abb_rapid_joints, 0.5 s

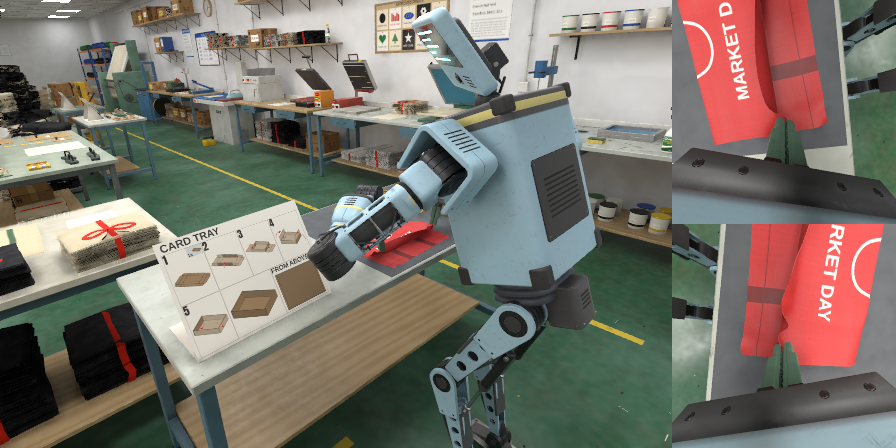R joints 81 51 -85 130 -116 72 -33, 343 -141 854, 4 27 -96, 92 36 14, 2. L joints 53 48 -54 132 60 -87 -44, 336 154 855, 4 -29 -96, -92 36 -14, 2. Torso joints 455. Base. Camera -513 1046 1474, 71 -58 -40, -65 -76 -5
T_ROB_R: MoveAbsJ [80.9,51.2,-85.4,130.4,-115.5,72.1,-33.3], vmax, fine, tool0;
T_ROB_R: g_MoveTo 1.7;
T_ROB_L: MoveAbsJ [53.1,48.2,-54.2,132.1,60.0,-87.3,-44.4], vmax, fine, tool0;
T_ROB_L: g_MoveTo 1.5;
Set_torso [455.2];
Set_base [0.0,0.0,0.0];

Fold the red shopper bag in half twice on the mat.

T_ROB_R: MoveAbsJ [81.4,42.8,-92.0,129.3,-114.4,84.3,-28.0], vmax, fine, tool0;
T_ROB_R: g_MoveTo 16.7;
T_ROB_L: MoveAbsJ [54.8,41.2,-63.6,131.4,57.2,-101.4,-39.3], vmax, fine, tool0;
T_ROB_L: g_MoveTo 16.5;
Set_base [0.0,0.1,0.0];
